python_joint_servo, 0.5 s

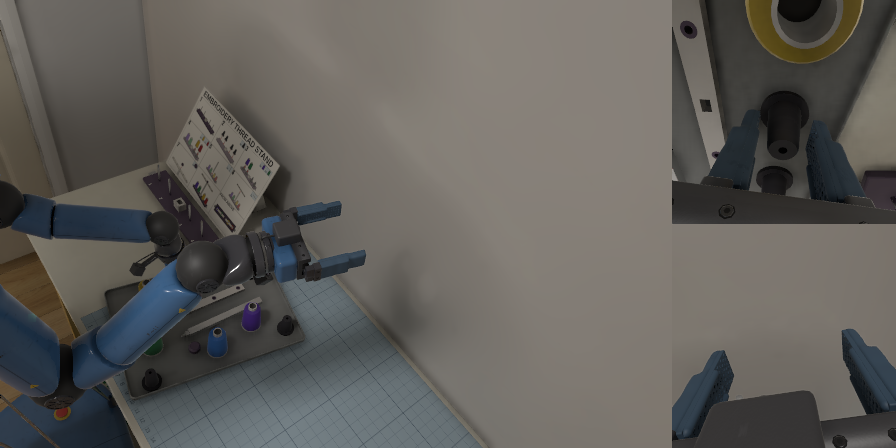R joints 10 8 132 0 -45 0, 614 -309 579, 98 -17 9, -17 -99 0, 94. L joints -21 4 79 -3 -74 18, 468 78 40, 17 -1 -99, 7 100 0, 41. Torso joints 830. Base. Camera 232 -727 1198, 45 52 -73, 85 -50 17
right.servo_j([0.174, 0.140, 2.305, 0.004, -0.787, -0.001])
right.gripper.move(0.094)
left.servo_j([-0.370, 0.074, 1.375, -0.055, -1.284, 0.309])
left.gripper.move(0.041)
torso.move(0.830)
base.move(0.000, 0.000, 0.000)

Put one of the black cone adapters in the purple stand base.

left.servo_j([-0.365, 0.064, 1.425, -0.053, -1.324, 0.302])
left.gripper.move(0.021)
